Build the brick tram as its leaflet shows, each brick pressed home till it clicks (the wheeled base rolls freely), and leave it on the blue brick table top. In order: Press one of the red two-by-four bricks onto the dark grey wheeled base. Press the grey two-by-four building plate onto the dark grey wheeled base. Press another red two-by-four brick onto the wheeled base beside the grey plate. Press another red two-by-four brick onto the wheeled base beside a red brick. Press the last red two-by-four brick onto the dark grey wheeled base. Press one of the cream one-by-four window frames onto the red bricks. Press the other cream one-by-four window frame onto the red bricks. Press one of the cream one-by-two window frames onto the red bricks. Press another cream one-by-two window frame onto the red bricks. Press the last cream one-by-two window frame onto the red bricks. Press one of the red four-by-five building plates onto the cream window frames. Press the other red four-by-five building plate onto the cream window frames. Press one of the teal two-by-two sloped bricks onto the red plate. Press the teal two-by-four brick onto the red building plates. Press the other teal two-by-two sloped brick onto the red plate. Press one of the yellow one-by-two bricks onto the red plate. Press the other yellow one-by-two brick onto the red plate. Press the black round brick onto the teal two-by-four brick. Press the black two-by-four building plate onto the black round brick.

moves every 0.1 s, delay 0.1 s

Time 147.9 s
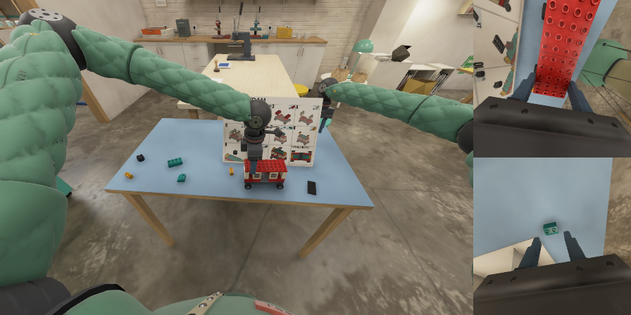C544 R605622428495597476598500479046e655554324 L516613356500600500501500400063e397514360 E506543

hold
hold
L498510499500500501500
hold
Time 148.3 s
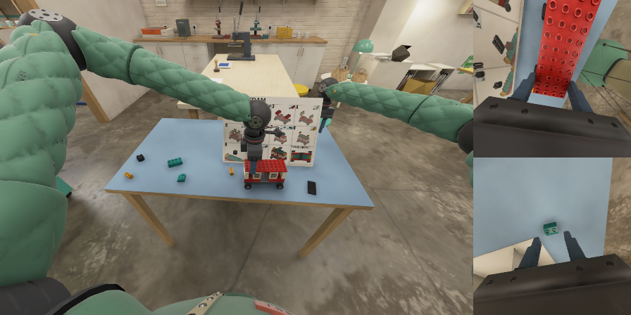C544 R605622428495597476598500479046e655554324 L516613356501600500501500400063e397514360 E506543

hold
hold
hold
hold
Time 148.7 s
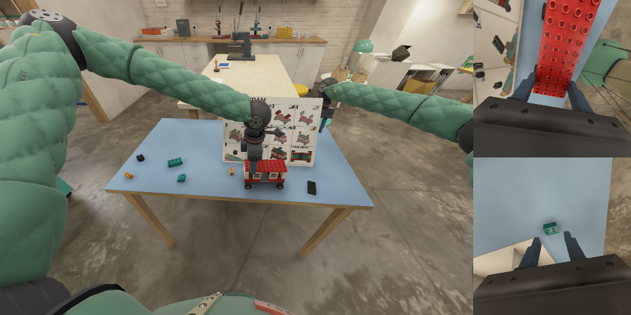C544 R605622428495597476598500479046e655554324 L516613356501600500501500400063e397514360 E506543

hold
L498504499
L498500499500500501510
L498499499
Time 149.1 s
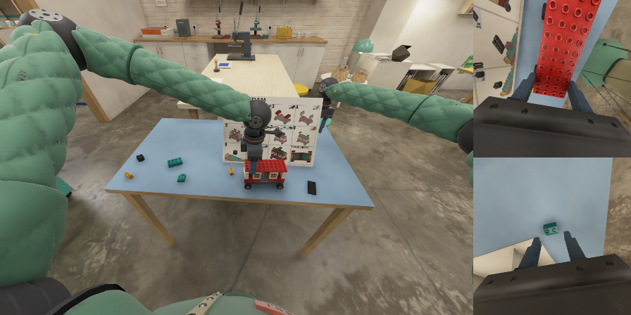C544 R605622428495597476598500479046e655554323 L516613356501600500501500400063e397514360 E506543

hold
hold
L499497498
L499492498
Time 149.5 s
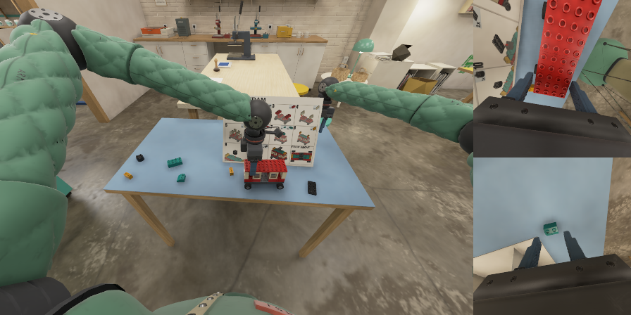C544 R605622427495597476598500479046e655554322 L516613355500600500501500400073e397514359 E506543

L499486499500500500460
L499483500500500500460e499494498
L500485500500500500460
L500493499500500500460
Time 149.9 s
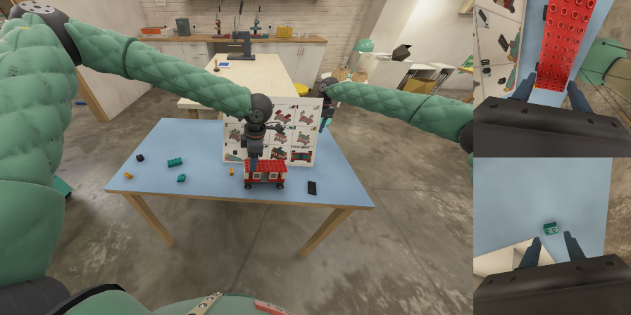C544 R605622427495597476598500479046e655554323 L516608355500600500501500400052e397511358 E506543

L499502499500500500460
L499504499
hold
hold
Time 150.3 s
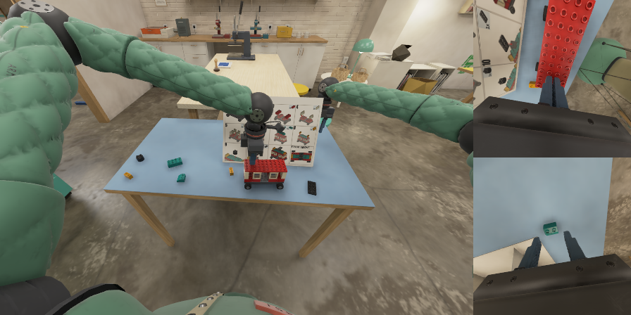C544 R605622427495597476598500479046e655554323 L516608355499600500501500400000e397511358 E506543

hold
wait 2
L499503499
L498507499500500499500
L498511499
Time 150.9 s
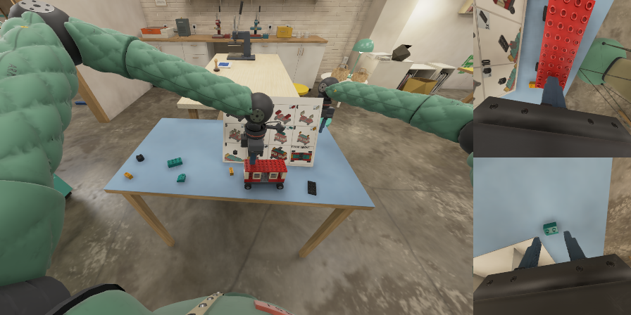C544 R605622427495597476598500479046e655554323 L516608355500600500501500400000e397511358 E506543

L499512499
L499512499
L499512499
L498513499
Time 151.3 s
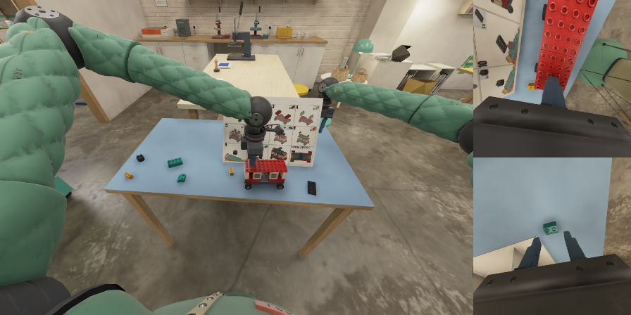C544 R605622428495597476598500479046e655554323 L516611356500600500501500400000e397513359 E506543

L498511499
L498502499
L498494499e502498500
L499492499
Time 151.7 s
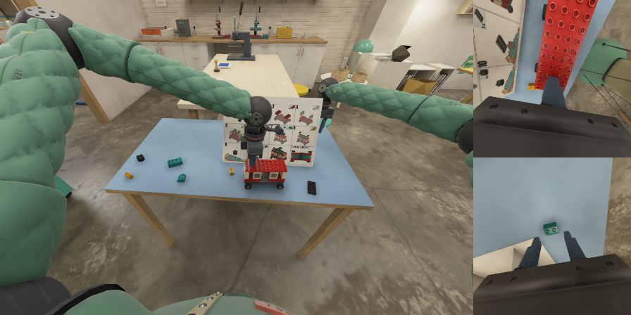C544 R605622428495597476598500479046e655554324 L516610356500600500501500400000e397513359 E506543

L499492498
hold
hold
R498505497500499500500
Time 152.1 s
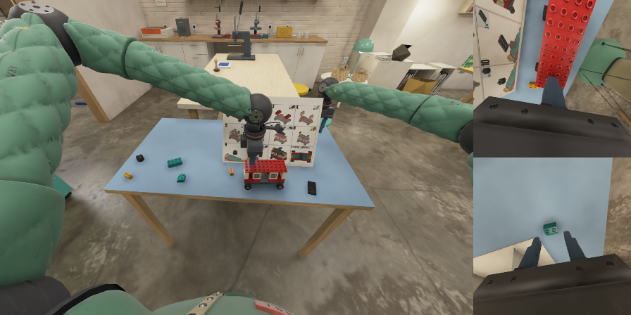C544 R605622427495597476598500479046e655554323 L516608355500600500501500400000e396511358 E506543

R497513495
R497520493
R497522493
R498518493
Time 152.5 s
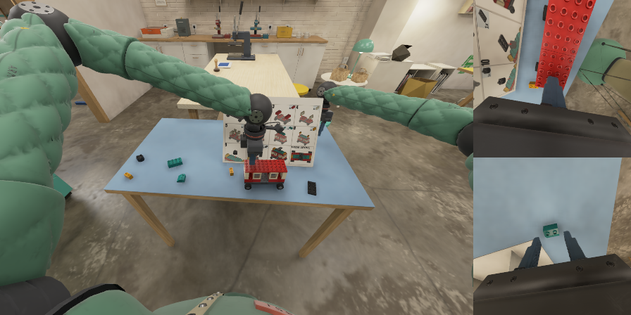C544 R604627426495597476598500480046e656556322 L516609355500600500501500400000e396511358 E506543

R498510495
L499499499
R499500499
R499498499500500500474
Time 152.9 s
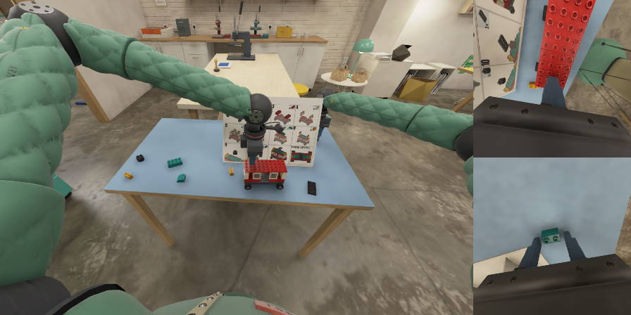C544 R604633424495597476598500480046e656559321 L516609355500600500501500400000e396511358 E506543

R499499499
hold
hold
hold
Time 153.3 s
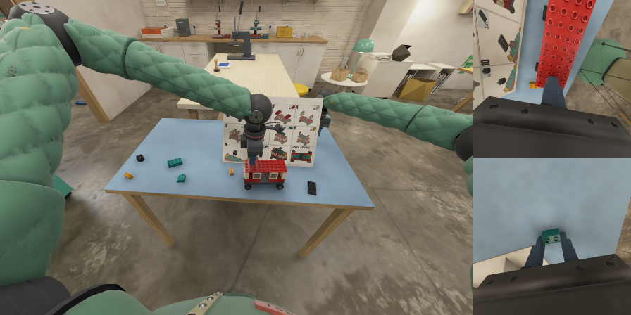C544 R604634424495597476598500480030e656559321 L516609355500600500501500400000e396511358 E506543

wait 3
R502491502 L493496501500500500540
R506482506501499499500 L484493504500499500540
R512474513 L468493508500497500540
R516470518 L454494511500495500522e459507483
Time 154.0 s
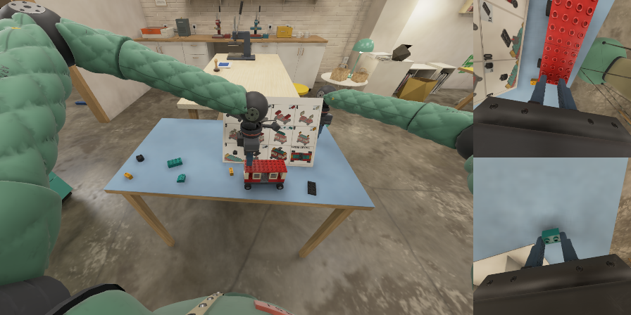C544 R606629426495597477598500480030e656558322 L511607357500600500502500400034e393511357 E506543

R516463517500501500500 L445496515500494500500e450507477
R511458512 L444497515500493500500e450508475
R508451507500504499500 L442498516500492500500e449511472
R504446504500506499500 L442498516500491500500e452513471
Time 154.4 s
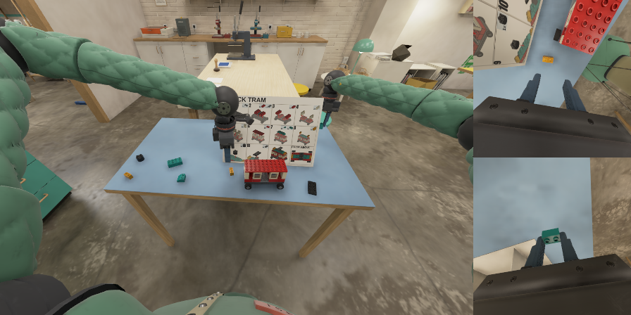C544 R612614433495597477598500479030e654552324 L489606363501600500511500401045e372513346 E506543

R501449499500507500500 L441499516500490501500e454514470
R498456494500507500500 L441499516501490501500e456513468
R497465487500507500500 L442500515501491501500e460515468
R496469481500507500500 L443499516500491500500e463516468
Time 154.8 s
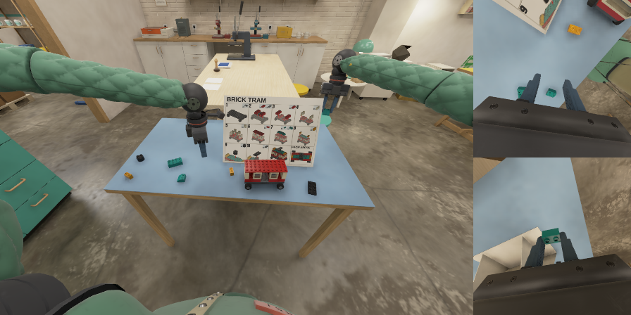C544 R613594432493597478595500469030e655543323 L465606370500600500525500403045e352517332 E506543

R496473473500507500500 L447500515500492500500e469515471
R495478465499508500500 L451503513500493501500e475514475
R494485459499509501500e519498479 L460507510500495501500e482515482
R493490455500511501500e521499475 L465510510500495501500e487513487
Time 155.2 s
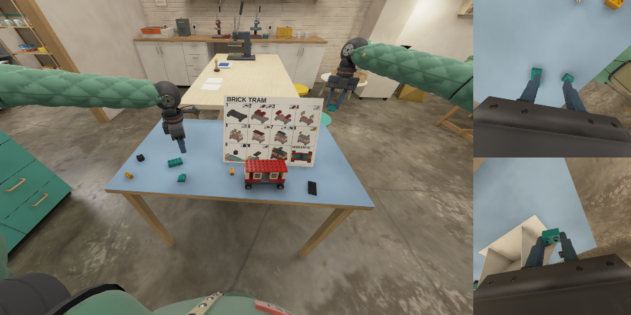C544 R611584420491597479591499459030e662539315 L443607376501600500535500406045e336523317 E506543

R492495448500513501500e525502469 L470515508500496501500e490513491
R490498443499514501500e526505466 L475518506500497501500e494512495
R490498440499515501500e525505463 L482522505e497509500
R490499439499516501500e524506462 L488523503501499500500
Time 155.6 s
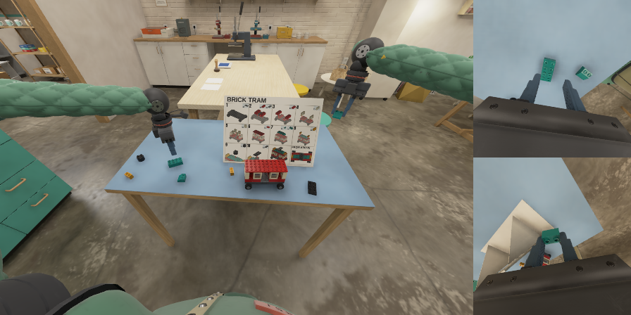C544 R607583399487597481582500442030e674539300 L431614380500600500540500408045e330529311 E506543

R488499443500515501500e520504465 L495519501
R486500449500514501500 L498513500
R483500456499513501500
R480499463499511501500
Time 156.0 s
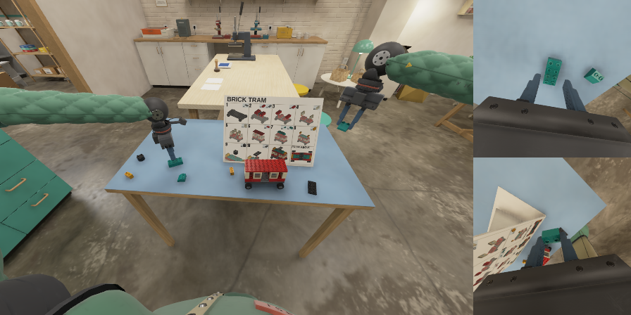C544 R602583376483597485568500426030e684540283 L429622381500600500540500409045e329532310 E506543

R475499469499510500500
R471499473500511500500
R467499477500511501500e497496505
R463499481500511501500 L500499499
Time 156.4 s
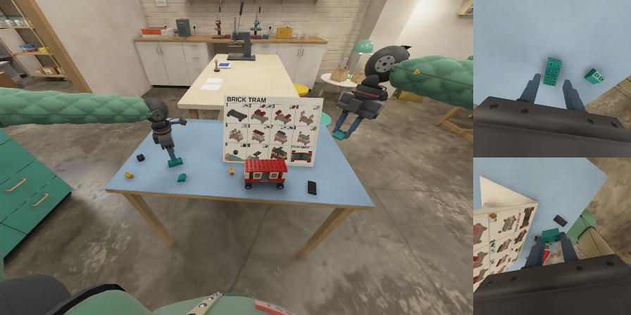C544 R591583364481597487555500416030e686541278 L429622381500600500540500409045e329532311 E506543

R459499486500511500500
R453499489500512500500
R446499493500514501500e482493534
R441499495500515501500e478489539
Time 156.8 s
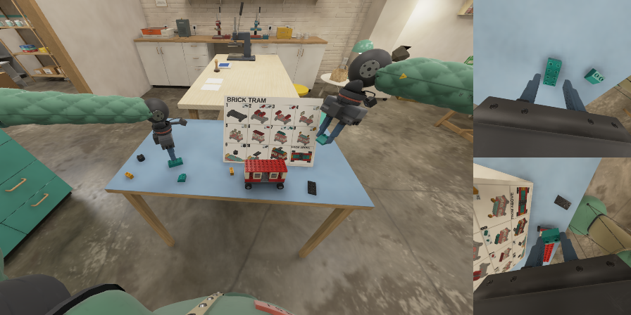C544 R573583359479597491540500408030e684539284 L429622381500600500540500409045e329533311 E506543

R438499496500514501500e473489544
R438499496500513501500e470490545
R443499496500512500500e470491543
R450500496501510500500e471492538
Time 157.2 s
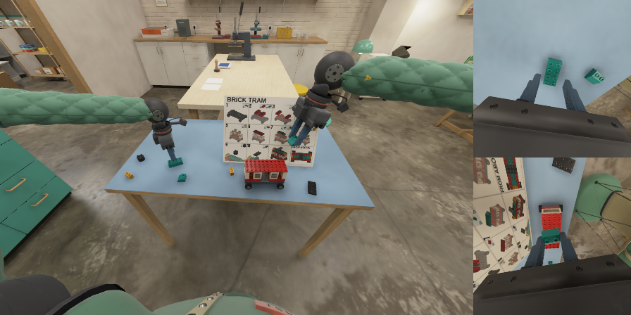C544 R547583357477597495520500402030e673533300 L429622381500600500540500409045e329532311 E506543

R455504496501509501500e472495534
R460509496500508501500e474499531
R466514497500506501500e475502528
R471518498501505500500
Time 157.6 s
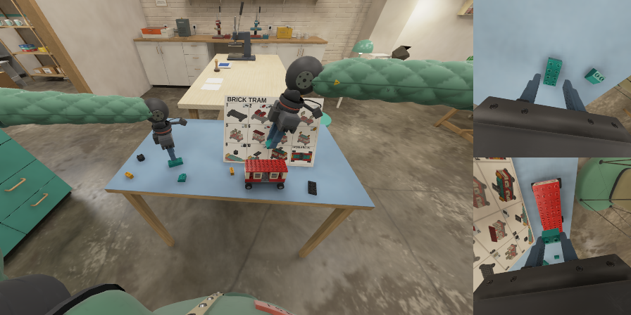C544 R529586356476597498507500400030e662530314 L429622381500600500540500409045e330533311 E506543

R476523498501505500500
R481528498500504501500
R488531498500502501500
R494530499
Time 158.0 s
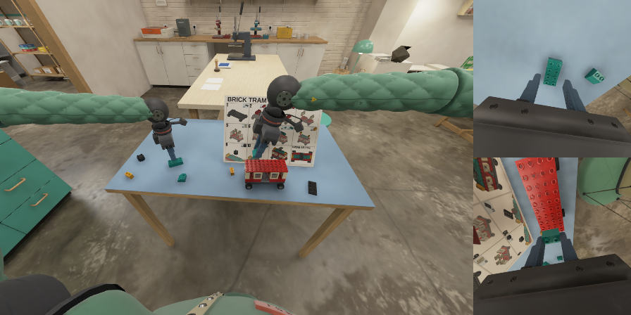C544 R519597356476597499501500400030e654532323 L429622381500600500540500409045e330532310 E506543

R498522499e494511507
R500514498e497507504
R501506498
hold
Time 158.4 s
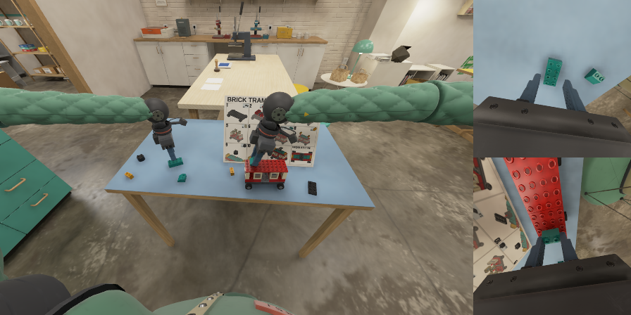C544 R518606356476597500501500400030e652537325 L429622381500600500540500409045e330532310 E506543

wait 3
R502499499
L502498499
R502499499
L502498499
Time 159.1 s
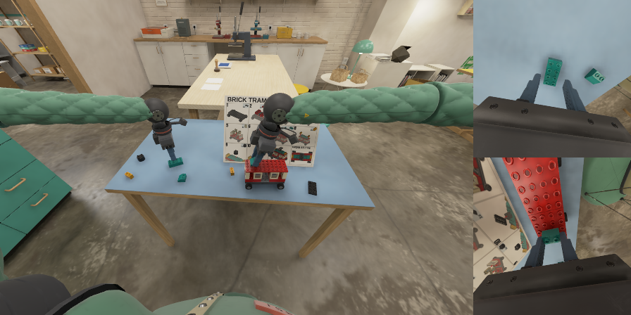C544 R518607356476597500501500400030e653538325 L430622381500600500540500409045e330532311 E506543

hold
hold
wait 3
R500501499
R499503499
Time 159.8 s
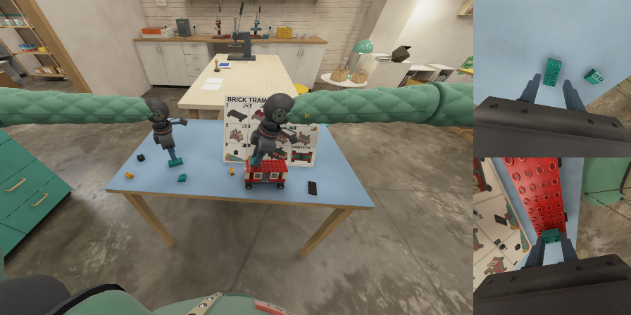C544 R518607356476597500501500400030e653538325 L430622381500600500540500409045e330532311 E506543

R499503499
R500503499
R500503499
R501502499
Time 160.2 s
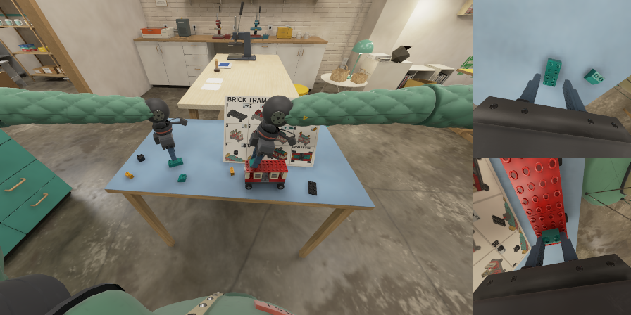C544 R518609356476597500501500400030e652539326 L430622381500600500540500409045e330532311 E506543

hold
hold
hold
R500505499
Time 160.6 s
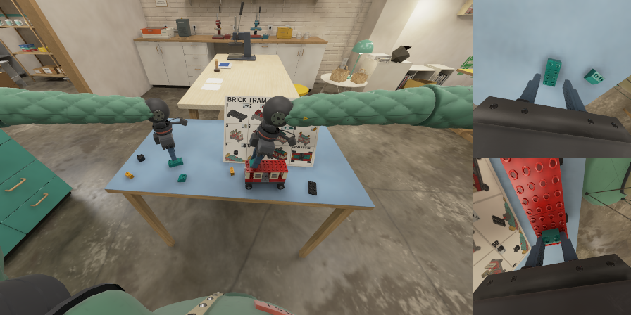C544 R518609356476597500501501400030e652539326 L430622381500600500540500409045e330532311 E506543

R500509499
R501509499
hold
hold
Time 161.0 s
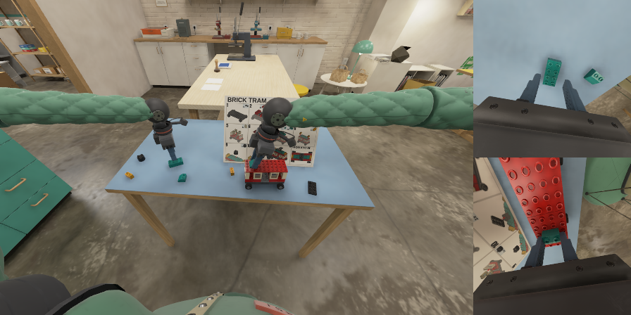C544 R518610356476597500501501400030e652540326 L430622381500600500540500409045e330532311 E506543

hold
hold
R501503499 L500505499
R501500499 L500513499
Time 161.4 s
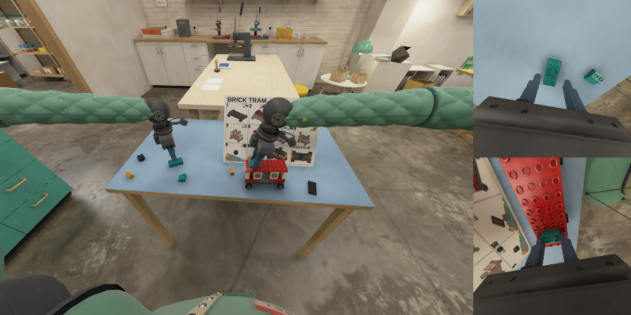C544 R518610356476597500501500400030e652540326 L430622381500600500540500409045e330532312 E506543

R500499499 L500521499500501500500e503514508
L500522500e502519508
L500518499e502516507
L500511498
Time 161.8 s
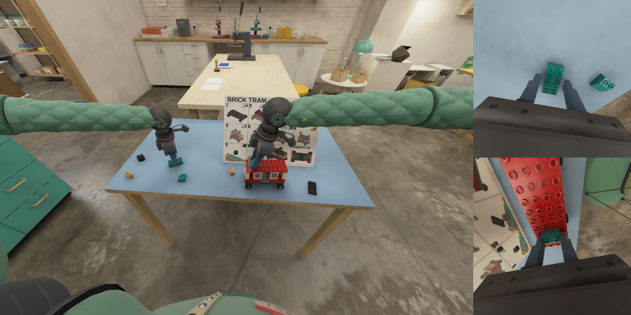C544 R518610356476597500501500400030e652540326 L429632381500600500540500408045e330538312 E506543

L501504498
L501500499
hold
R501499499500500500510 L501499499500500500475
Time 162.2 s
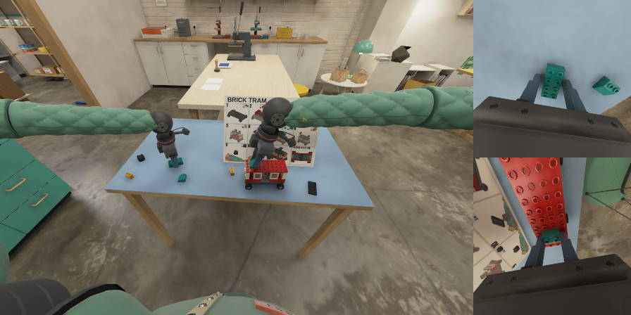C544 R518610356476597500501500400030e652540326 L429634381500600500540500408045e330540313 E506543

hold
hold
hold
hold
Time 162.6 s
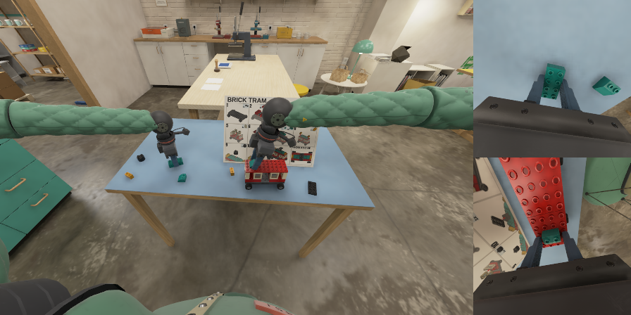C544 R518610356476597500501500400040e652540326 L430634381500600500540500408030e330540313 E506543

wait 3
R501491499 L500489499500500501500
R501482499 L501479500
R503474499 L502465499
R506471500500500499505e501486497 L503456498e501486498
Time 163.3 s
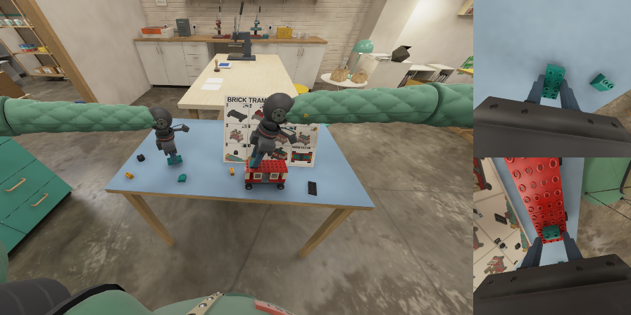C544 R518605356476597500501500400040e653538325 L430629381500600500540500408030e330539312 E506543

R511472503500500498500e503485495 L506454497500501500500e503485500
R517475506500500497500 L511459497500502500500e506486505
R527480510500500496500 L516466496499502500500e509487510
R535483513500499494500 L520469495499503500500e512485513
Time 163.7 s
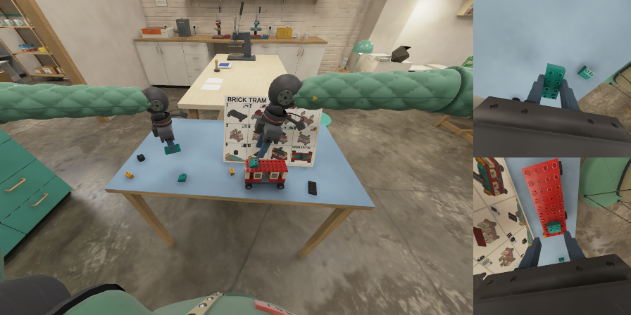C544 R523594358479598500501500400045e655532322 L433611381500600500538500408030e330533310 E506543

R543489515500499492500 L525474493500503500500
R548494518500500491500 L530477491500503500500
R551498519500500491500e513498485 L535483490500504500500
R552500519500500491500e514498484 L541487489500505500500
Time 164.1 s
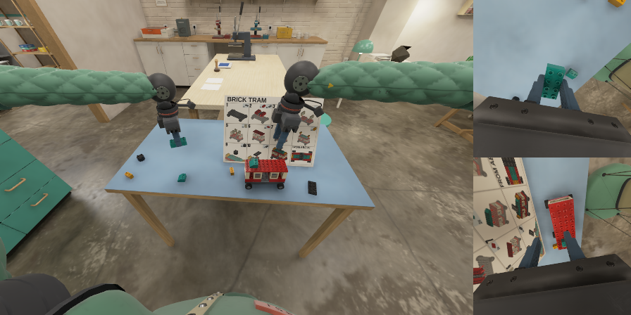C544 R541590365490599500502500400045e661529315 L444601378500600500534500406030e334527315 E506543

R544501516500500492500 L548493487500506500500
R536503513500500494500 L555496485500507500500e539487539
R523504508 L559498485500507500500e544486541
R513504504501500499500 L561498484500507500500e550487542
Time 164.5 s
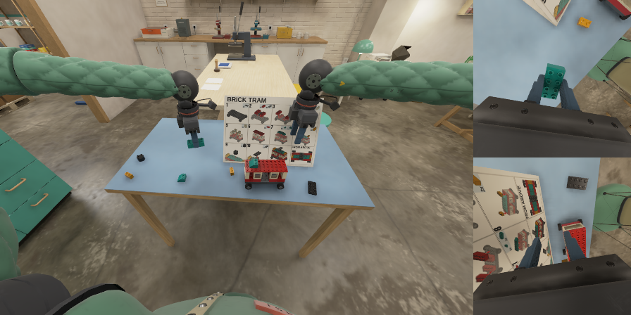C544 R558592372499600499502499400045e666528308 L464599373499600500525500403030e346521328 E506543

R505502501501500499500 L561499483500508500500e551490540
L561498483500508499500e553492538
L561499483500508499500e555494536
L560499484500507499500e559496534
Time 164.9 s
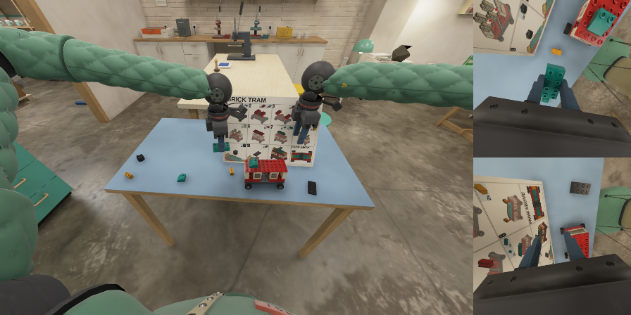C544 R560593373500600500502500400045e667529307 L490599366499600500514500401030e366515343 E506543

L560499484500507499500e560498531
L559499484500506499500e559498527
L554501485500505499500e556500523
L547502487500504500500e550504520
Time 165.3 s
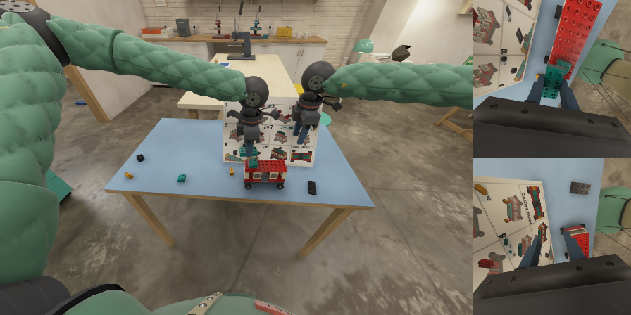C544 R560593373500600500502500400045e667529307 L515599360499600500505500400030e391511356 E506543

L535503490500503499500e538505514
R498499499 L524505492
L511506495
L503507498
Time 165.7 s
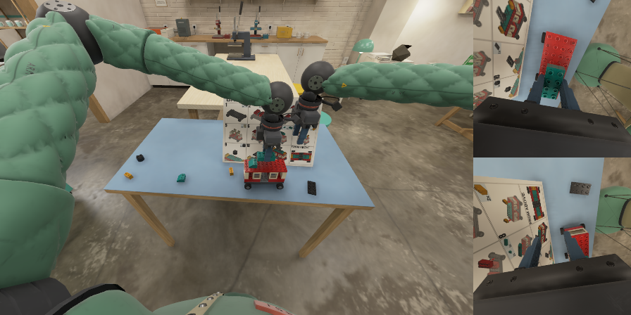C544 R560593373500600500502500400045e666529307 L529601356500600500501500400030e407511362 E506543

L499505500
hold
L499499499
hold
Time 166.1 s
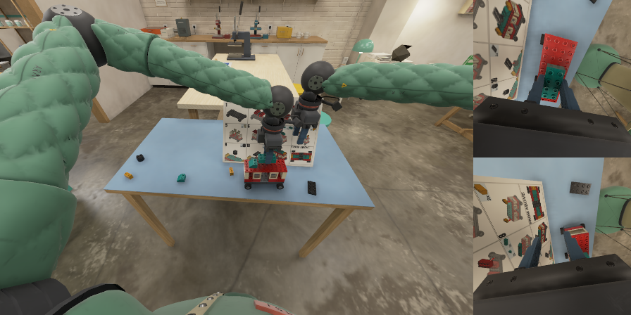C544 R560593373500600500502500400045e667529307 L529603356500600500501500400030e409513362 E506543

hold
hold
R498498499 L498499499
R497498499 L497499499
R497498499
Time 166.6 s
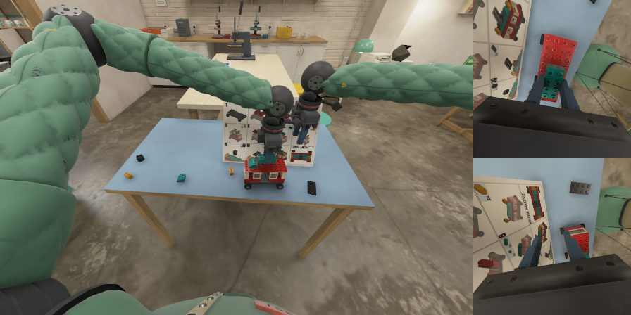C544 R559593373500600500502500400045e666529307 L529603356500600500501500400030e408513362 E506543

hold
hold
hold
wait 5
L499503499500501500500
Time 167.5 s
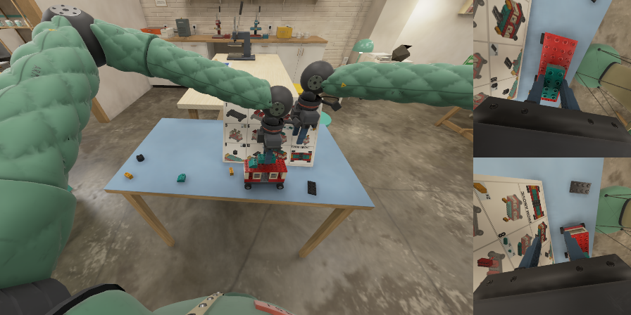C544 R559593373500600500502500400045e666529307 L529603356500600500501500400030e408513362 E506543

L499507499
L499510499
L498508499
L498506499
